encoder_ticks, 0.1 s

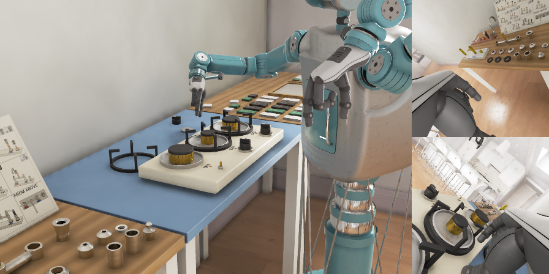R joints 13 66 1 101 116 -70 -62, 439 -340 124, 11 32 -94, 37 87 34, 30, tips 15 16 124, 15 78 126, 7 43 74. L joints 35 139 -27 115 122 -44 17, 389 489 343, 0 0 -100, -97 -24 0, 48, tips 15 -3 124, 15 -90 126, 6 -43 74. Torso joints 263. Base. Camera 858 1334 628, -24 -91 -33, -97 26 -2
2198,2794,2064,3191,3370,1248,1338,30,15,16,124,15,78,126,7,43,74,2442,3631,1743,3356,3441,1553,2244,48,15,-3,124,15,-90,126,6,-43,74,263,0,0,2048

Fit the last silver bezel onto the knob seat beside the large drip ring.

1968,2834,2235,3255,3280,1401,1481,30,15,16,124,15,78,125,7,43,74,2441,3632,1744,3356,3440,1553,2245,49,15,-3,124,15,-90,126,6,-44,74,263,0,0,2048
